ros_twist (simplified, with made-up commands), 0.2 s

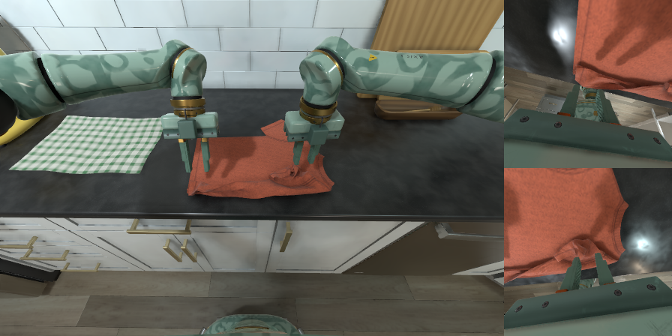R 478 -129 239, -8 0 -100, 10 -99 0, 27. L 449 128 244, -45 -2 -89, 5 -100 0, 31. Base. Head 0 50. Camera 155 0 588, 64 0 -77, 0 -100 0

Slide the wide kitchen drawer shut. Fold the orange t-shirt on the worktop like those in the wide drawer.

right_twist: {linear: {x: -0.021, y: 0.004, z: 0.003}, angular: {x: 0.01, y: -0.06, z: -0.05}}
right_gripper: {position: 0.027}
left_twist: {linear: {x: 0.003, y: 0.003, z: 0.010}, angular: {x: -0.01, y: -0.08, z: 0.00}}
left_gripper: {position: 0.031}
cmd_vel: {linear: {x: 0.000, y: 0.000}, angular: {z: 0.00}}
head: {pan: 0.00, tilt: 0.00}
